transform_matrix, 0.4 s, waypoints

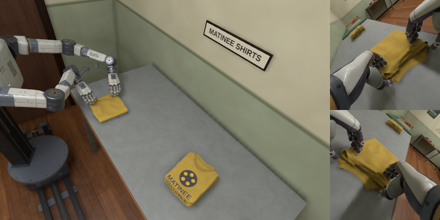R 515 60 40, 15 0 -99, 61 -79 9, 52, tips 14 14 124, 21 80 126, 4 80 126, -13 81 122, -28 83 109. L 652 128 42, -10 -12 -99, -24 97 -9, 52, tips 15 -14 124, 21 -80 125, 4 -80 125, -13 -81 121, -28 -83 109. Base. Camera 806 -1032 1026, 15 69 -71, 99 -14 8
right matrix: 0.781 0.607 0.148 0.515 0.613 -0.790 0.003 0.060 0.119 0.088 -0.989 0.040; gripper: 0.052; thumb: 0.014 0.014 0.124; index: 0.021 0.080 0.126; middle: 0.004 0.080 0.126; ring: -0.013 0.081 0.122; little: -0.028 0.083 0.109
left matrix: -0.965 -0.245 -0.097 0.652 -0.233 0.965 -0.117 0.128 0.123 -0.090 -0.988 0.042; gripper: 0.052; thumb: 0.015 -0.014 0.124; index: 0.021 -0.080 0.125; middle: 0.004 -0.080 0.125; ring: -0.013 -0.081 0.121; little: -0.028 -0.083 0.109
base: 0.000 0.000 0.000

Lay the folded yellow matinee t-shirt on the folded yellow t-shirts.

right matrix: 0.800 0.572 0.181 0.521 0.583 -0.813 -0.010 0.053 0.142 0.113 -0.983 0.039; gripper: 0.049; thumb: 0.015 0.015 0.124; index: 0.021 0.079 0.126; middle: 0.004 0.079 0.126; ring: -0.013 0.079 0.122; little: -0.028 0.082 0.109
left matrix: -0.953 -0.284 -0.106 0.654 -0.267 0.952 -0.151 0.121 0.144 -0.115 -0.983 0.040; gripper: 0.045; thumb: 0.016 -0.020 0.124; index: 0.021 -0.076 0.125; middle: 0.004 -0.079 0.125; ring: -0.013 -0.079 0.121; little: -0.028 -0.081 0.109
base: 0.000 0.000 -0.001
